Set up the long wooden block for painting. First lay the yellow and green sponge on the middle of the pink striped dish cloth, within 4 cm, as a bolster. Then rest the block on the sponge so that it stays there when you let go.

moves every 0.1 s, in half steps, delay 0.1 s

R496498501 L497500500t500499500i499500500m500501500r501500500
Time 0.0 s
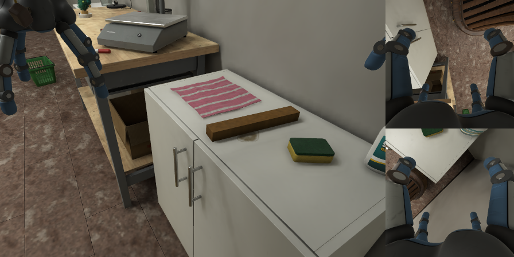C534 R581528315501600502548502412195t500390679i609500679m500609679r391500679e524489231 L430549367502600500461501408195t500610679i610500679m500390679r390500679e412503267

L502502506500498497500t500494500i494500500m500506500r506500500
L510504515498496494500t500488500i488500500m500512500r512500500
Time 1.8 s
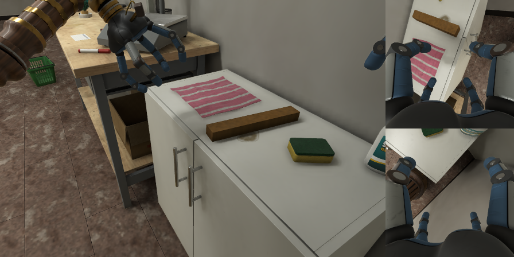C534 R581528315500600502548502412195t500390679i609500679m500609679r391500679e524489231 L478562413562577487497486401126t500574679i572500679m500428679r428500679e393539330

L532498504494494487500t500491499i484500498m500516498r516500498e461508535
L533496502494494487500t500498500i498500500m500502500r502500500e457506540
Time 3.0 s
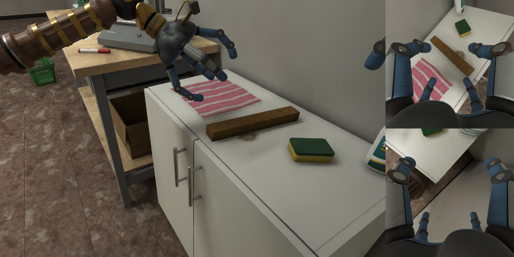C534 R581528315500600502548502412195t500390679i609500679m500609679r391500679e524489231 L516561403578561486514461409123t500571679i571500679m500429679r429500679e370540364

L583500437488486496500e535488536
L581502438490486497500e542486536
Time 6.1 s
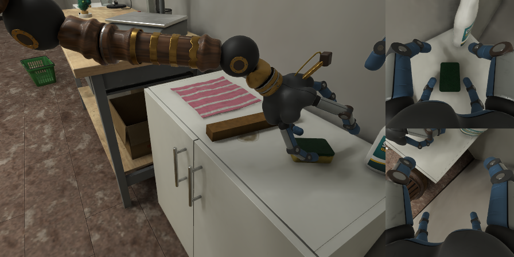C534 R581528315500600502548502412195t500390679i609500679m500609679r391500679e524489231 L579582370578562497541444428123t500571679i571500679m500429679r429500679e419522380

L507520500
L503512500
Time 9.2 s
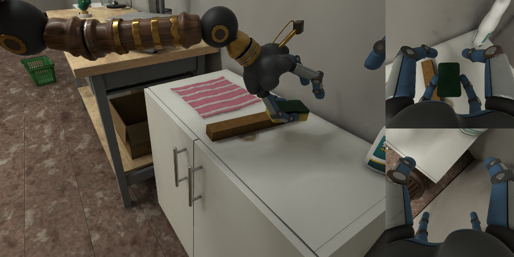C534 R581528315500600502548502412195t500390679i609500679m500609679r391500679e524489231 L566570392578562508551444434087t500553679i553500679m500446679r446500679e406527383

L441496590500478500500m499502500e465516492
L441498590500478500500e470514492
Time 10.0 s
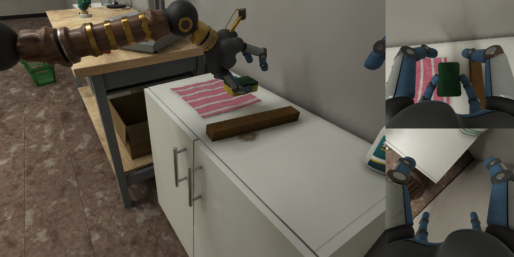C534 R581528315500600502548502412195t500390679i609500679m500609679r391500679e524489231 L541570433571562534570444455087t500553679i553500679m500447679r447500679e391533378

L445522585500478500500e490500507
L449532577501482502500e492498513
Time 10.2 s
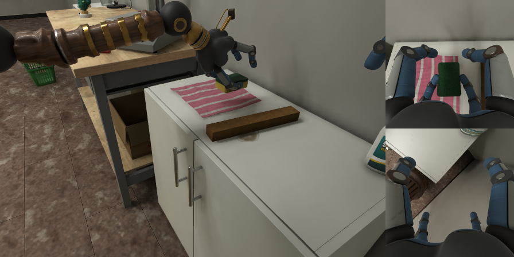C534 R581528315500600502548502412195t500390679i609500679m500609679r391500679e524489231 L535572443568562539573444461087t500553679i553500679m500447679r447500679e390534377

L457542564501490502500r501499500
L469546546
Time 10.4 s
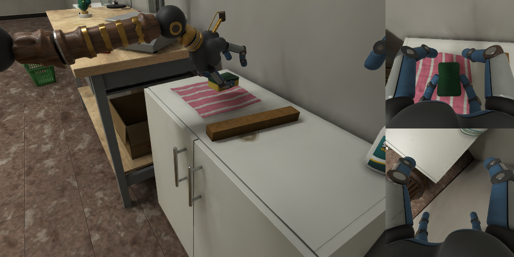C534 R581528315500600502548502412195t500390679i609500679m500609679r391500679e524489231 L529575452565562544576444467087t500553679i553500679m500447679r447500679e388534378

L479542527500498500500
L489534512
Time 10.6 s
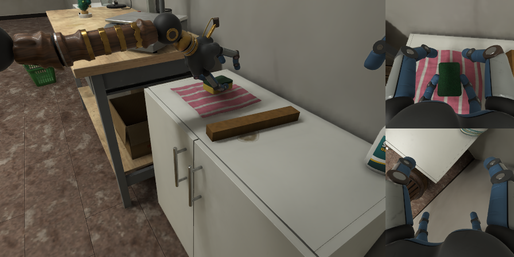C534 R581528315500600502548502412195t500390679i609500679m500609679r391500679e524489231 L526582458564562545577445468087t500553679i553500679m500447679r447500679e387534378

L495524503
L497512500
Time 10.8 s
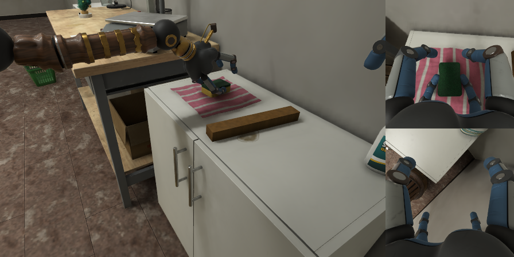C534 R581528315500600502548502412195t500390679i609500679m500609679r391500679e524489231 L525585459564562545577445468087t500553679i553500679m500447679r446500679e387534378

hold
hold
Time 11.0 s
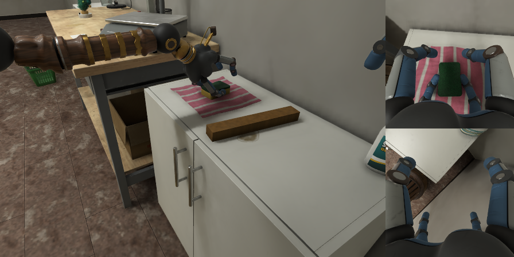C534 R581528315500600502548502412195t500390679i609500679m500609679r391500679e524489231 L525586459564562546577445468087t500553679i553500679m500447679r446500679e388534378

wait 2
Lr502498500
L499498498
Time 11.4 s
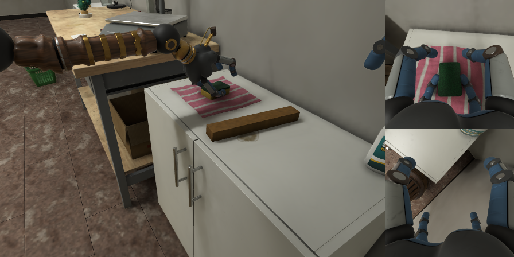C534 R581528315500600502548502412195t500390679i609500679m500609679r391500679e524489231 L525587459564562546577445468087t500553679i553500679m500447679r446500679e388534378

hold
L499498498r502499499
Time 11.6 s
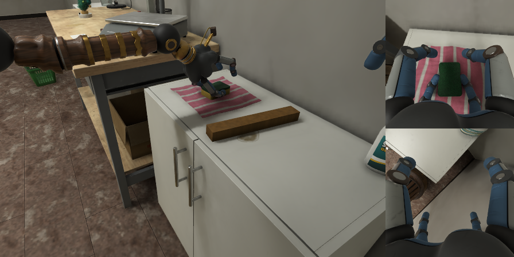C534 R581528315500600502548502412195t500390679i609500679m500609679r391500679e524489231 L525587459564562546577445468087t500553679i553500679m500447679r446500679e388534378

hold
Lm499501500r502499499
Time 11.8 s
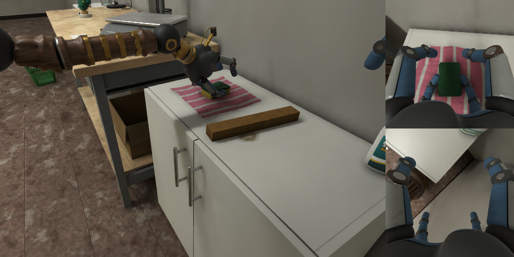C534 R581528315500600502548502412195t500390679i609500679m500609679r391500679e524489231 L525587459564562546577445468087t500553679i553500679m500447679r447500679e388534378

Lt500503500i503500500m499498500r499499499
Lt500509500i509500500m499492500r492499500
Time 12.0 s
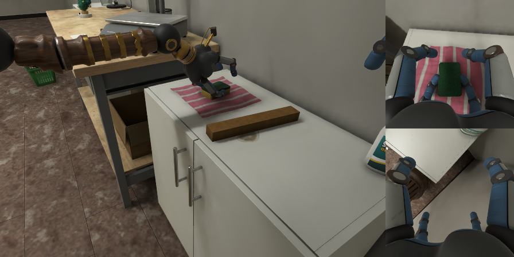C534 R581528315500600502548502412195t500390679i609500679m500609679r391500679e524489231 L525587459564562546577445468087t500553679i553500679m500446679r447500679e388534378

Lt500513500i514500500m499485500r485499500
Lt500512500i512500500m499483500r483500500
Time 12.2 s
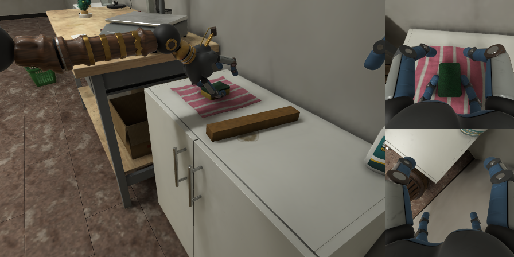C534 R581528315500600502548502412195t500390679i609500679m500609679r391500679e524489231 L525587459564562546577445468099t500559679i559500679m500441679r442499679e388534378

Li508500500m500491500r491501500
Lm501498500
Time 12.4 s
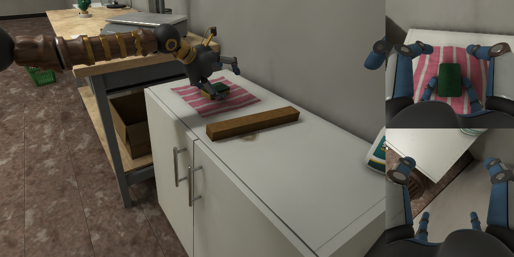C534 R581528315500600502548502412195t500390679i609500679m500609679r391500679e524489231 L525586459564562546577445468117t500567679i567500679m499430679r431499679e388534378

Lr501501500
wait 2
L498488497
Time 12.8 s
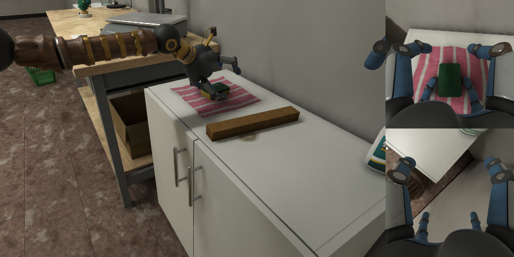C534 R581528315500600502548502412195t500390679i609500679m500609679r391500679e524489231 L525586459564562546577445468119t500569679i569500679m500430679r430500679e388534378

L498474497
L497454492
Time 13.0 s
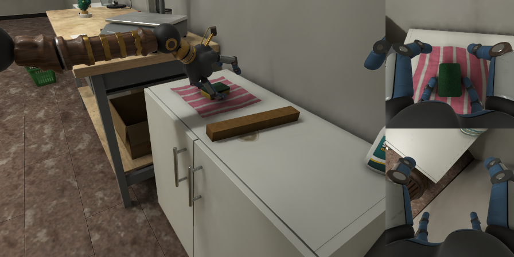C534 R581528315500600502548502412195t500390679i609500679m500609679r391500679e524489231 L525586459564562546577445468119t500569679i569500679m500430679r430500679e388534378

L500438483e498498504
L504432461500502500500e496502498
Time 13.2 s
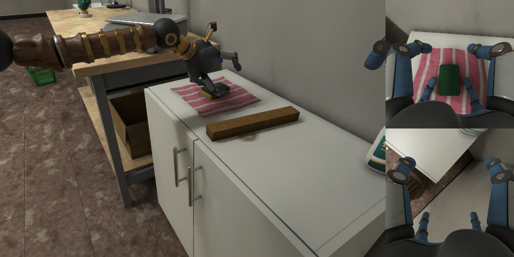C534 R581528315500600502548502412195t500390679i609500679m500609679r391500679e524489231 L525579457564562546577445468119t500569679i569500679m500430679r431500679e387535377

L506434439500506500500e498506487
L508450421500510500500e497508475
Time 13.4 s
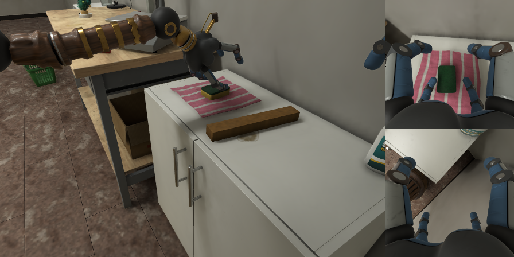C534 R581528315500600502548502412195t500390679i609500679m500609679r391500679e524489231 L525574454564562545577445468119t500569679i569500679m500430679r431500679e386535376

L510466410500512500500e498508472
L510478403498512501500e498508470
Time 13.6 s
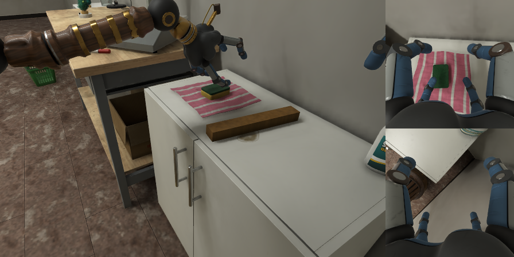C534 R581528315500600502548502412195t500390679i609500679m500609679r391500679e524489231 L526568446565562543576445465119t500569679i569500679m500430679r431500679e385536373

L510486403498510501500e498508470
L513492403501512502500
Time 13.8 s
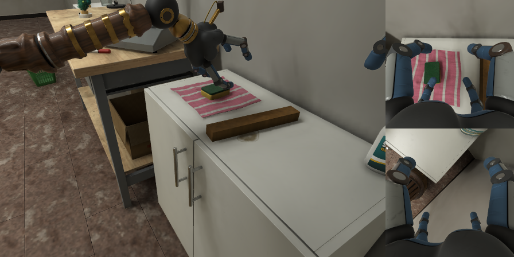C534 R581528315500600502548502412195t500390679i609500679m500609679r391500679e524489231 L528565435567563539574445462119t500569679i569500679m500430679r431500679e385538369

L514498405500512503500
L517500410498512501500
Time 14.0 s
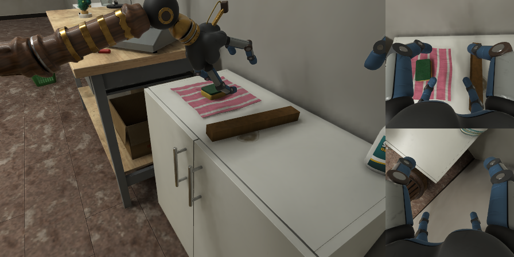C534 R581528315500600502548502412195t500390679i609500679m500609679r391500679e524489231 L529565424568563537573446459119t500569679i569500679m500430679r431500679e384539364

L518504414498510501500
L520506427500508500500
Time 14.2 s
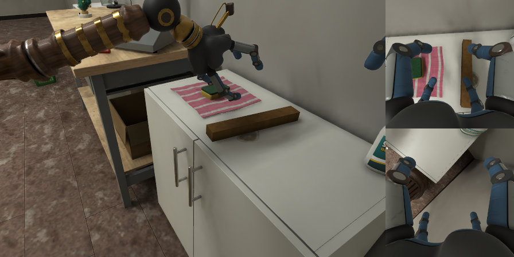C534 R581528315500600502548502412195t500390679i609500679m500609679r391500679e524489231 L531565414569564533572446456119t500569679i569500679m500430679r431500679e384539361

L519506443500508500500
L514506464
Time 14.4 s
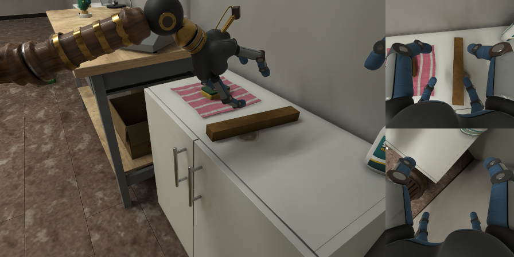C534 R581528315500600502548502412195t500390679i609500679m500609679r391500679e524489231 L534566405570564531570446454119t500569679i569500679m500430679r431500679e385540359

L508506477499504498500
L504504488
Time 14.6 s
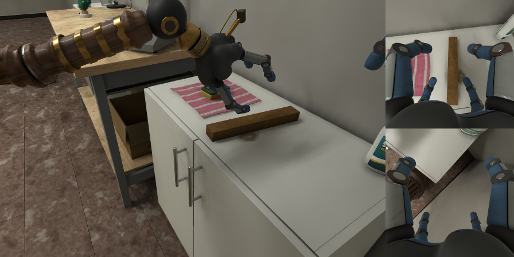C534 R581528315500600502548502412195t500390679i609500679m500609679r391500679e524489231 L536566401570564530570446452119t500569679i569500679m500430679r431500679e385539359

L500500493
L500498497
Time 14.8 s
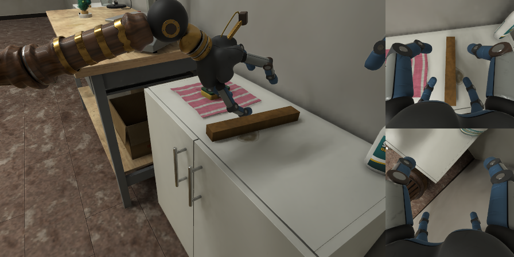C534 R581528315500600502548502412195t500390679i609500679m500609679r391500679e524489231 L537567399571564529569446452119t500569679i569500679m500430679r431500679e385540359

hold
hold
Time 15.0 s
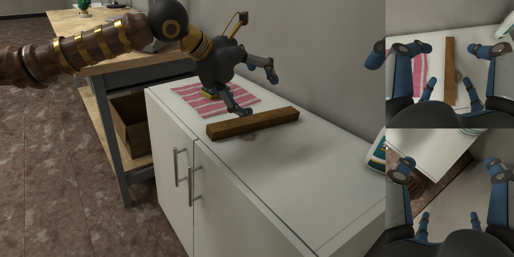C534 R581528315500600502548502412195t500390679i609500679m500609679r391500679e524489231 L537567399571564529569446452119t500569679i569500679m500430679r431500679e386539359

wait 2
L496498501
L494500502
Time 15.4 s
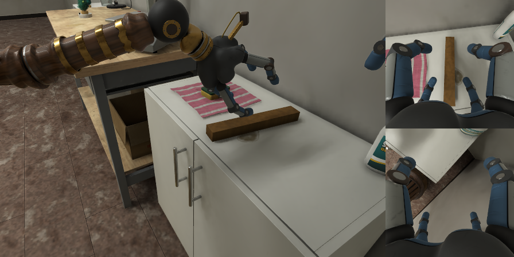C534 R581528315500600502548502412195t500390679i609500679m500609679r391500679e524489231 L537567399571564529569446452119t500569679i569500679m500430679r431500679e386539359

hold
hold
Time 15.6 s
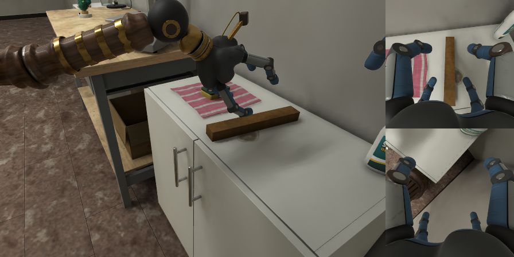C534 R581528315500600502548502412195t500390679i609500679m500609679r391500679e524489231 L537567399571564529569446452119t500569679i569500679m500430679r431500679e385540359

hold
L502508503t500494500i494500500m500506500r506500500e509494523
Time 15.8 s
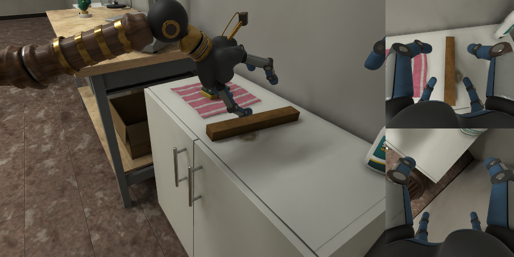C534 R581528315500600502548502412195t500390679i609500679m500609679r391500679e524489231 L537567399571564529569446452119t500569679i569500679m500430679r431500679e385540359

L510520508t500489500i489500500m500511500r511500500e513492530
L521538512500502500500t500499500i498500500m500502500r502500500
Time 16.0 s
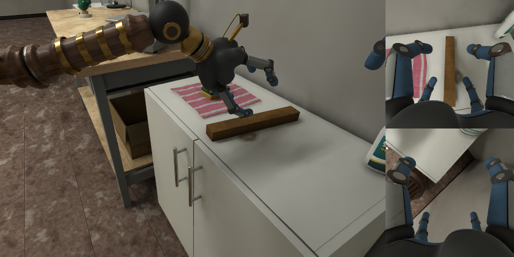C534 R581528315500600502548502412195t500390679i609500679m500609679r391500679e524489231 L538569399571564529569446452112t500565679i566500679m500433679r434500679e385539360

L532552511t500494499i490500499m500510498r510500499
L535558515t500497500i498500500m500503500r502500500
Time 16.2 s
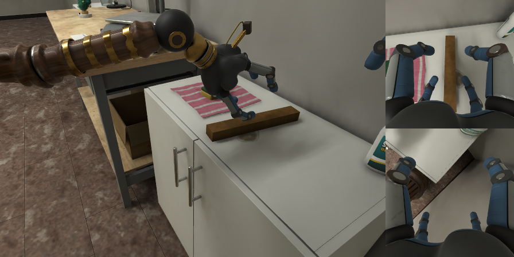C534 R581528315500600502548502412195t500390679i609500679m500609679r391500679e524489231 L541574400571564528568446451106t500563679i562500679m500437679r437500679e387538363

L532560514t500495500i496500500m500505500r505500500
L524550513500502500500t500495499i493500499m500507499r507500499
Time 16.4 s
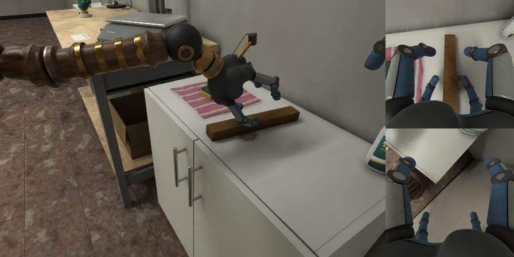C534 R581528315500600502548502412195t500390679i609500679m500609679r391500679e524489231 L545581402571564528569446451098t500559679i558500679m500441679r441500678e390537366

L514536510t500489497i482500496m500517496r518500496
L508524504t500499500i498500500m500502500r502500500
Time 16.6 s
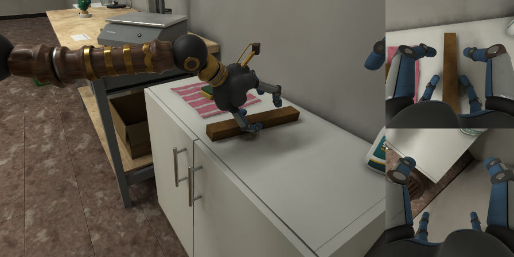C534 R581528315500600502548502412195t500390679i609500679m500609679r391500679e524489231 L548586403571565528568446451090t500555678i554500678m500446678r446500678e393536369

L504516502500500500500t500504502i506500502m500494502r494500502
hold
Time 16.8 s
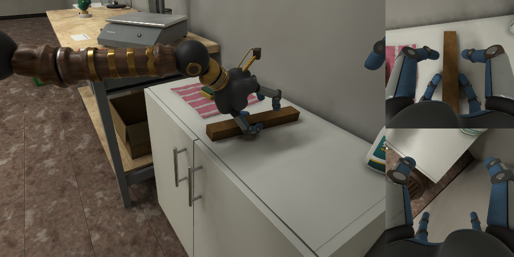C534 R581528315500600502548502412195t500390679i609500679m500609679r391500679e524489231 L549589404571565528568446451084t500553678i550500677m500450677r450500677e395535370

L498500501i505500501
hold
